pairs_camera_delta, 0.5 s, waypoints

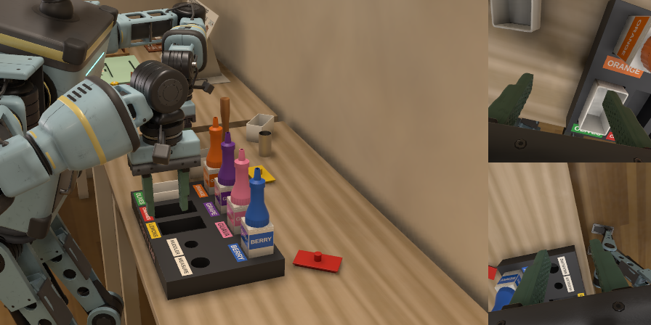R -129 71 1101, 1 90 43, -95 15 -29, 45. L -161 -52 1700, 1 90 43, 38 40 -84, 79. Base. Camera 829, -1 -90 -43

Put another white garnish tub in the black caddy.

R: position x=+0 y=+0 z=+0 | L: position x=+42 y=-18 z=+120 rotation rx=+0.2 ry=-4.1 rz=-2.2
